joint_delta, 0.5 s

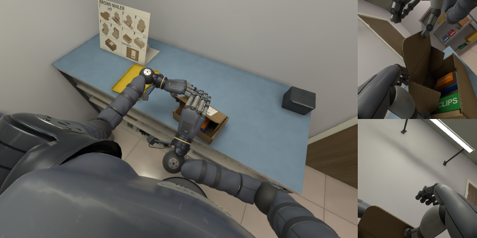R joints 30 2 -93 103 -82 -94 80, 412 108 1040, 96 2 -28, 28 0 96, 69, tips 15 5 124, 21 89 126, 4 89 125, -12 90 122, -28 92 108. L joints 16 31 -10 85 102 -77 -85, 502 170 910, 18 -56 -81, -4 82 -57, 76, tips 15 -1 122, 21 -92 125, 4 -91 125, -12 -93 122, -27 -94 108. Torso joints 757. Base. Head 26 60. Camera 109 29 1451, 45 22 -87, 44 -90 0

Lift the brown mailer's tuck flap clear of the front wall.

R507503510506509508495497t500502500i500500500m500501500r500500500l500500500 L499498498490500497492507t501509499i500505500m500500500r500500500l500500500 B500500500
